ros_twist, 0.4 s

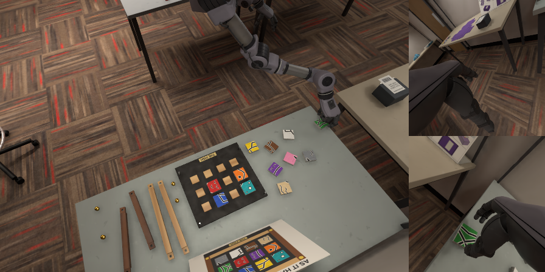R 619 -250 56, 0 0 -100, 71 -71 0, 62, tips 15 8 124, 24 85 126, 5 85 126, -11 40 66, -27 38 59. L 230 320 121, 0 0 -100, -100 0 0, 96, tips 15 12 123, 26 -105 124, 5 -106 125, -16 -106 122, -40 -102 103. Base. Camera 230 -1007 1031, -16 47 -87, 97 25 -5

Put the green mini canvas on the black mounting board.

right_twist: {linear: {x: -0.003, y: 0.001, z: -0.061}, angular: {x: 0.00, y: 0.00, z: 0.00}}
right_gripper: {position: 0.062}
right_thumb: {thumb_x: 0.000, thumb_y: 0.003, thumb_z: 0.000}
right_index: {index_x: 0.000, index_y: 0.000, index_z: 0.000}
right_middle: {middle_x: 0.000, middle_y: -0.003, middle_z: 0.000}
right_ring: {ring_x: 0.000, ring_y: 0.000, ring_z: 0.000}
right_little: {little_x: 0.000, little_y: 0.000, little_z: 0.000}
left_twist: {linear: {x: 0.000, y: 0.000, z: 0.000}, angular: {x: 0.00, y: 0.00, z: 0.00}}
left_gripper: {position: 0.096}
left_thumb: {thumb_x: 0.000, thumb_y: 0.000, thumb_z: 0.000}
left_index: {index_x: 0.000, index_y: 0.000, index_z: 0.000}
left_middle: {middle_x: 0.000, middle_y: 0.000, middle_z: 0.000}
left_ring: {ring_x: 0.000, ring_y: 0.000, ring_z: 0.000}
left_little: {little_x: 0.000, little_y: 0.000, little_z: 0.000}
cmd_vel: {linear: {x: 0.000, y: 0.000}, angular: {z: 0.000}}
